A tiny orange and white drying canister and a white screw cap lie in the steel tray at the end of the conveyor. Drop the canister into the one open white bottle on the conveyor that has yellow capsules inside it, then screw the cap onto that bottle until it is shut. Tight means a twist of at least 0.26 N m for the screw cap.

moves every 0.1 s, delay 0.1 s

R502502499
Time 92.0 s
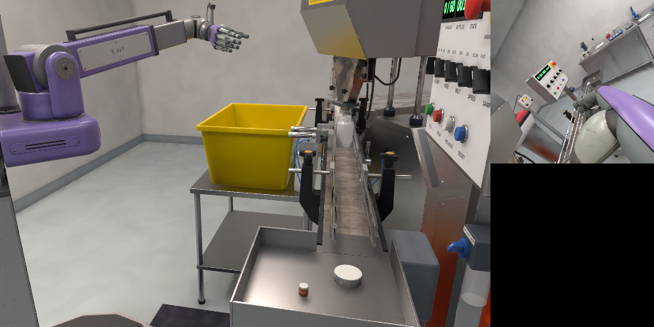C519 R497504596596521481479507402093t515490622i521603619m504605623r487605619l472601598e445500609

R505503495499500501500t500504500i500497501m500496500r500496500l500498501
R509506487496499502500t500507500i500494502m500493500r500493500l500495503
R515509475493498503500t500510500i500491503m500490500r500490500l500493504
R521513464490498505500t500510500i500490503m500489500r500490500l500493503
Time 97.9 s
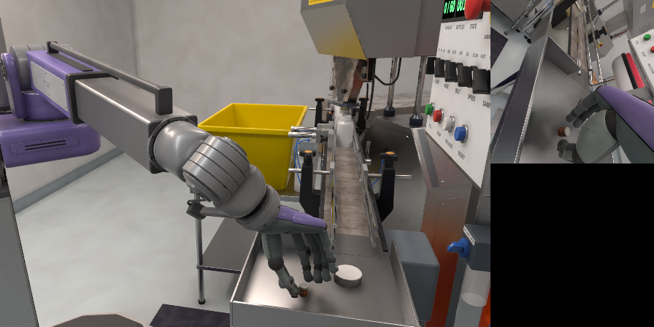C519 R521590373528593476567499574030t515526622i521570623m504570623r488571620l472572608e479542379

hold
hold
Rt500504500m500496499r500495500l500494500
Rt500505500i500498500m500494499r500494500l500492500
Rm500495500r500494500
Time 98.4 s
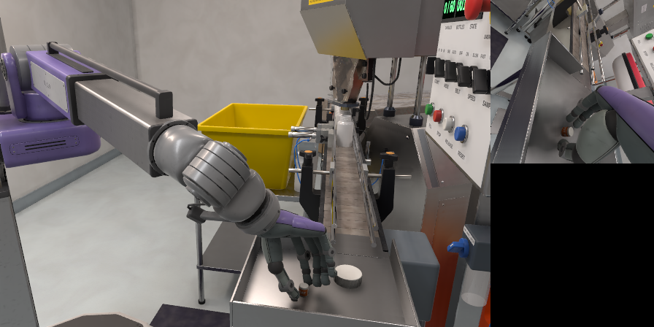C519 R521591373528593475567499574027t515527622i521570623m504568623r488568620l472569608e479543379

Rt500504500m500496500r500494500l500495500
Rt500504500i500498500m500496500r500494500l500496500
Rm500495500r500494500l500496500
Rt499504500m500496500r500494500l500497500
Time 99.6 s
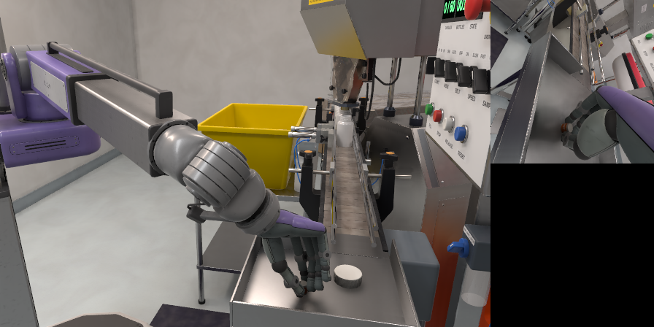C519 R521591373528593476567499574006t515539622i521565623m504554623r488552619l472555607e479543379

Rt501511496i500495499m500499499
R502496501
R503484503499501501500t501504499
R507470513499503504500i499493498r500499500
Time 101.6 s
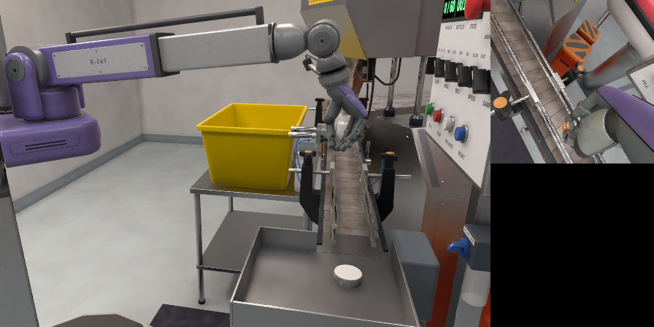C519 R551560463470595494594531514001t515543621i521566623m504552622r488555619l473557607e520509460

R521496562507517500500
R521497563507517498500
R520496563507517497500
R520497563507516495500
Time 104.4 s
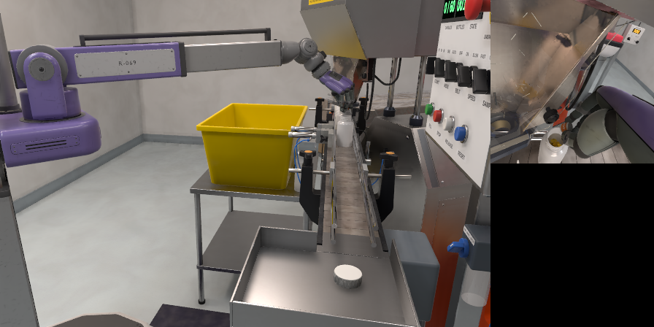C519 R584560579524593529580498440003t515541622i522565623m504552622r488554619l473556607e529518565

R502512505
hold
hold
hold
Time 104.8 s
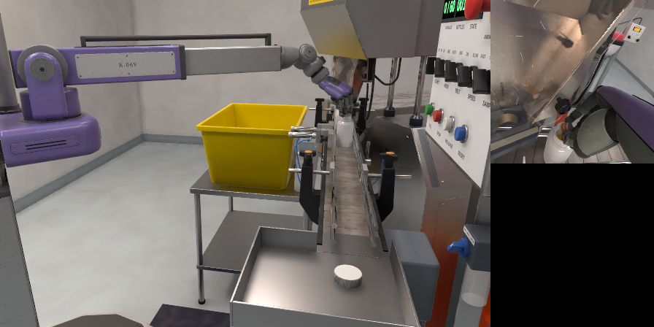C519 R584564581524593529580498440003t515541622i522565623m504552622r488554619l473556607e529522568

Rt501503498i499497499
Rt500501500i500499500
Rt500499500i501500500
Ri500501500m500501500r500501500l500501500
Rt500499500m500502500r500502500l500502500
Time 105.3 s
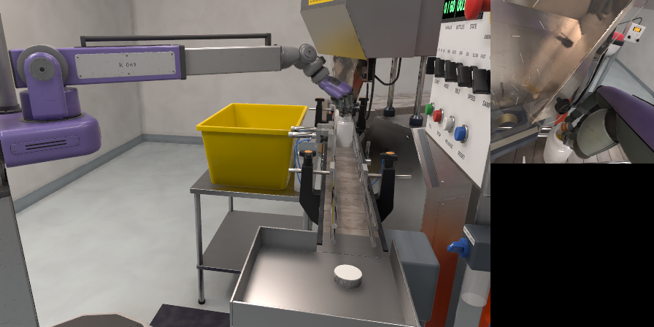C519 R584564581524593529580498440004t515540622i522566623m504552622r488554619l473556607e529522568

Rt500499500i500501500m500502500r500502500
Rt500497500i500503500m500504500r500504500l500504500
Rt500492500i500506500m500509501r500508500l500508500
Rt500488500i500509500m500513501r500508500l499512500
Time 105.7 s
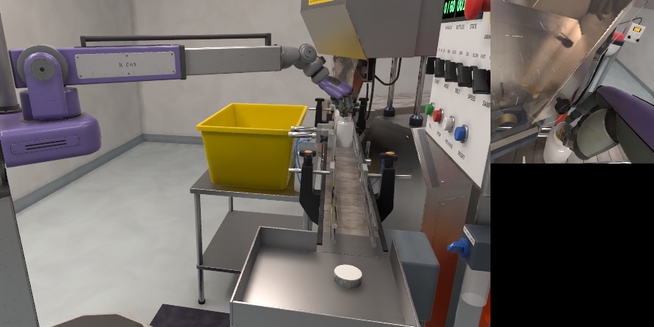C519 R584564581524593529580498440008t515538622i522568623m504555622r488556619l473558608e529522568

Rt500487500i500510500m500514501r500509500l499512500
Rt500488499i500510499m500513500r500510500l500512499
Rt500488500i499510499m500512500r500511500l501511499
Rt500489500i500509499m500511500r500513500l500511498
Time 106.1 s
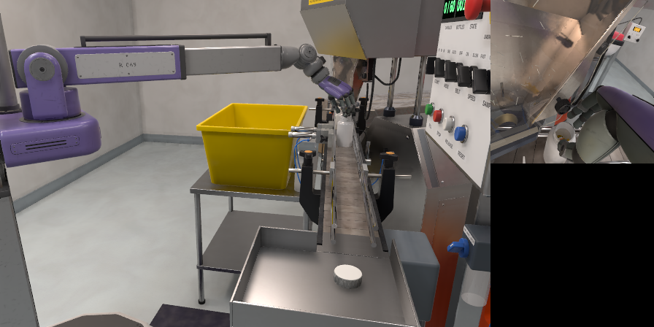C519 R584564581524593529580498440036t515524622i522579624m504571623r488568619l472572608e529522568

Rr500511500
Ri500501500l500504499
hold
R502503500i500497500
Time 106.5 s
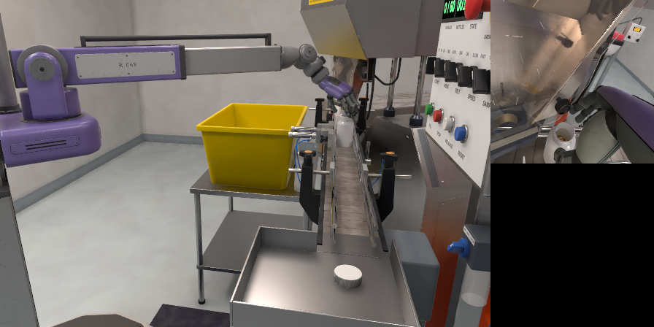C519 R584564581524593529580498440055t515514622i521587623m504581623r487581619l472583606e529522568

R504509500
R506515499i500497500
R507517499
R506514500i500497500
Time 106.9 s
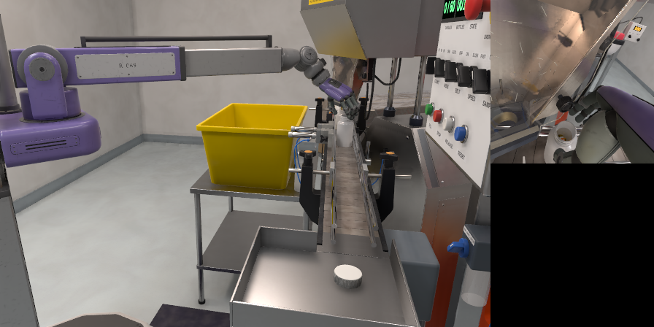C519 R585566581524593529580498440055t515513622i521584623m504581623r487582619l472583606e530524568

R504509500
hold
hold
hold
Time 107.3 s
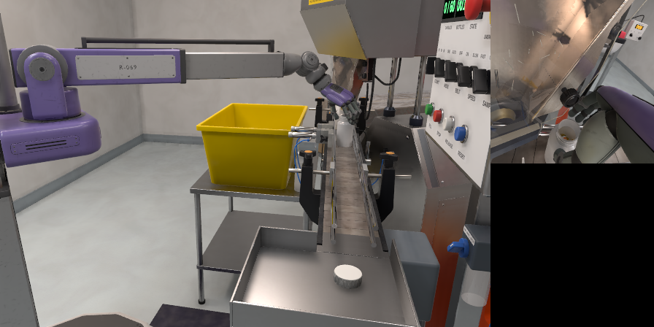C519 R586570580524593529580498440053t515513622i521582623m504581623r487582619l472583606e531527568

hold
hold
hold
hold
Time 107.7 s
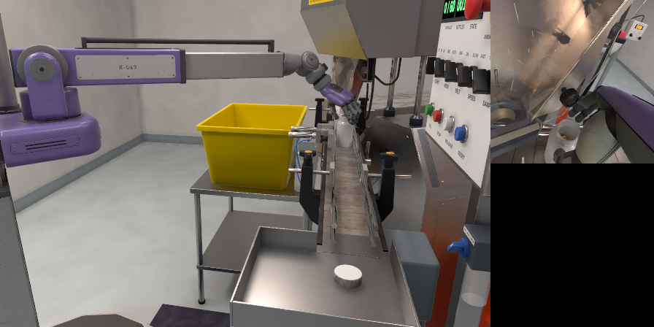C519 R586570580524593529580498440053t515513622i521581623m504581623r487582619l472583606e531527568

hold
hold
hold
hold
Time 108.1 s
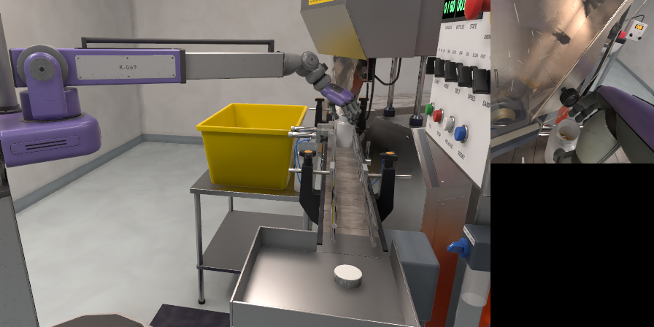C519 R586570580524593529580498440053t515513622i521581623m504581623r487582619l472583606e531527568

hold
hold
hold
hold
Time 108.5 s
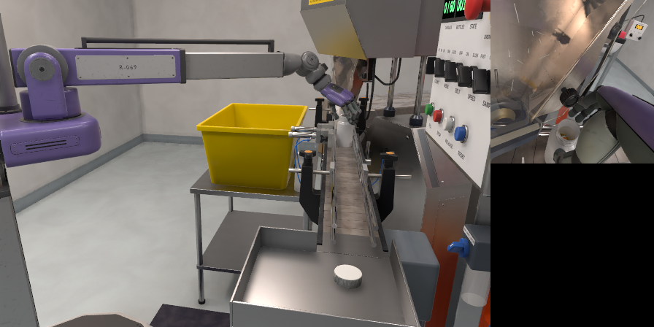C519 R586570580524593529580498440053t515513622i521581623m504581623r487582619l472583606e531527568

Ri500499500r500499500l500501500
Rt500503500i500496500m500496500r500496500l500498501
Rt500505500i500494500m500495500r500495500l500496501
Ri500494500m500495500r500495500
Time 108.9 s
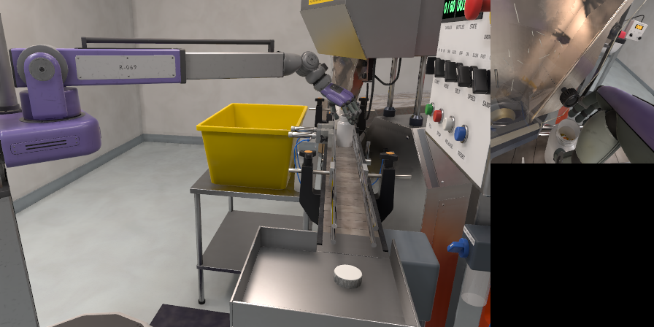C519 R586570580524593529580498440052t515514622i521580623m504581623r487581619l472584606e531527568

Ri500495500m500495500r500495500l500495501
Ri500495500m500495500r500495500l500495501
Rt500501500i500496500m500495500r500495500l500495501
Rt500502500i500495500m500495500r500496500l500495500
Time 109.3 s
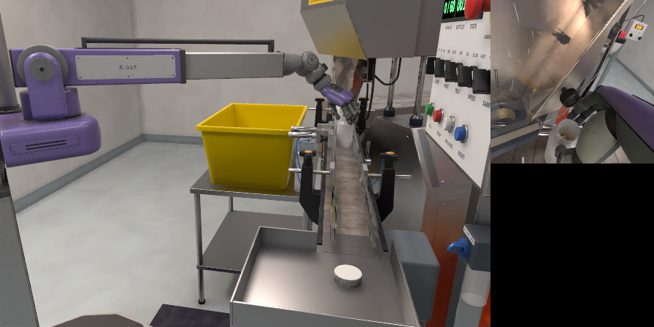C519 R586570580524593529580498440040t515518622i521573623m504574623r488574619l472577607e531527568

Rt500505500i500495500m500495500r500496500l500495500
Rt500505500i500495500m500495500r500496500l500495500
Rt500505500i500495500m500495500r500496500l500493500
Rt500500499i499500500m500495500r500496500l500494500
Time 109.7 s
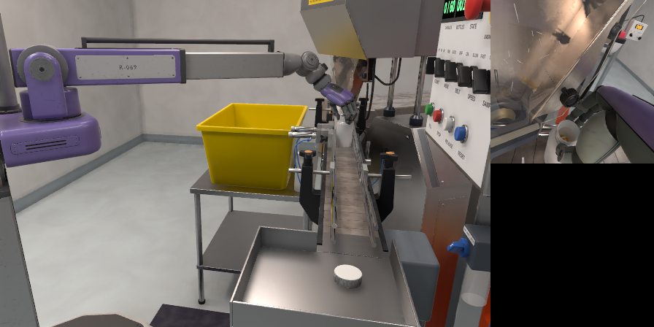C519 R586570580524593529580498440032t515521622i521568623m504567623r488569619l472571608e531527568

Rm500498500r500496500l500494500
Rt500509498i500494499r500493500l500496500
Rt501515497i500491498m500499499l500497500
Rt501512498i500493499
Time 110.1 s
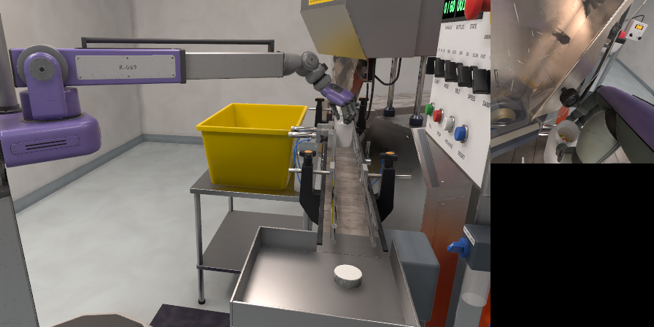C519 R586570580524593529580498440030t515521622i521567623m504565623r488563619l472563608e531527568

Rt501511498i500492499m500497499
R500502493t501511498
R497502481i500491498
R495502468t501512497
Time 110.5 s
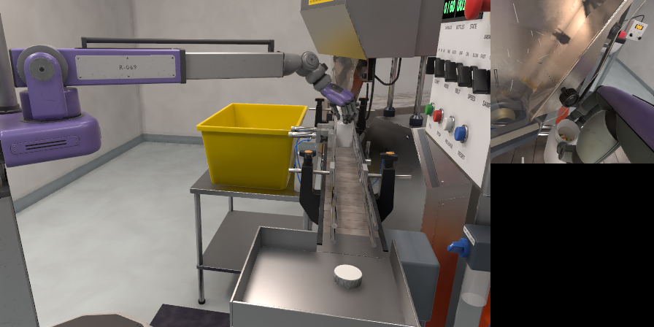C519 R586570580524593529580498440028t515523622i521567623m503565623r488560619l472562608e531527567

R493502459i499491498
R492502455
R492502453t502513497m501497499
R492502453i499490498
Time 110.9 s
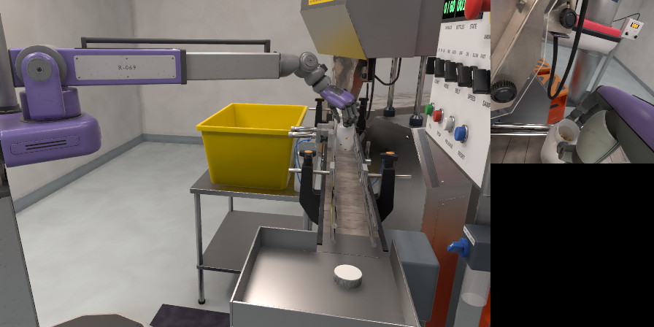C519 R583569565524592529580498440028t515523622i521567623m503565623r488560619l472562608e527527554

R492502454
R492502453t501514497
R492503454t501515496i500489498
R492503454m500496498
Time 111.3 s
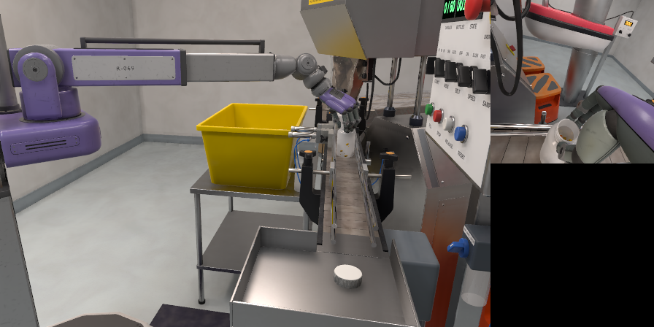C519 R579569546524592529580498440028t515523622i521567623m504565623r488560619l472562608e522527537

R491502454t501516496i500488498
R492503454
R493503456m500497499
R494503462t502516496
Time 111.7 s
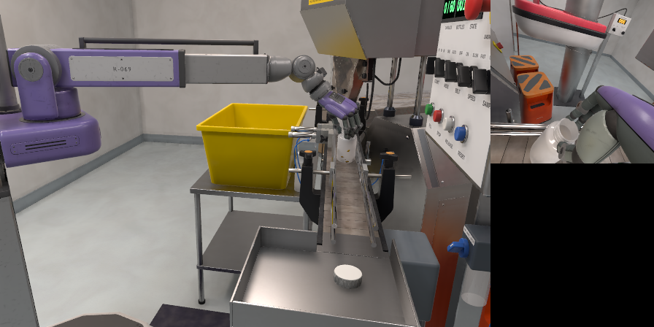C519 R575569527524592530580498440028t515523622i522568623m504564622r488560619l472562608e518527521

R496503472
R499503485
hold
R501502499
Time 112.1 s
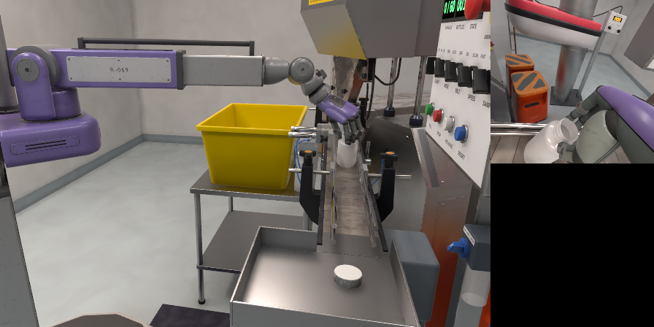C519 R572570515524592530580498440027t514523622i522568623m504564622r488560619l472562608e515527511

Rt504516496i498487497m500498499
hold
R502502499
hold
